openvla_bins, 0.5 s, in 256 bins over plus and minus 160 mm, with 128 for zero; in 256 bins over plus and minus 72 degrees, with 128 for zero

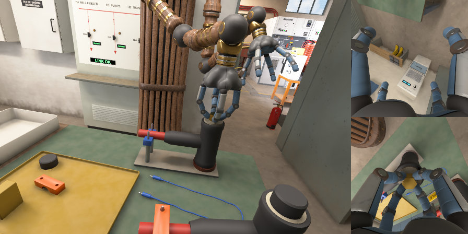R 143 -6 644, -10 90 44, -8 43 -90, 28, tips 0 -24 178, 25 -1 177, 0 23 178, -23 -1 178. L 415 -187 803, 15 99 -5, -72 14 68, 195, tips 0 110 179, 110 0 179, 0 -110 179, -110 0 179. Camera 497, 10 -90 -43

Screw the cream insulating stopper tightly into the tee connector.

128 127 128 118 216 170 18 128 129 127 128 128 128 128 128 128 129 128 127 128 128 128 128 128 128 255 128 128 128 128 128 128 128 128 128 128 128 128
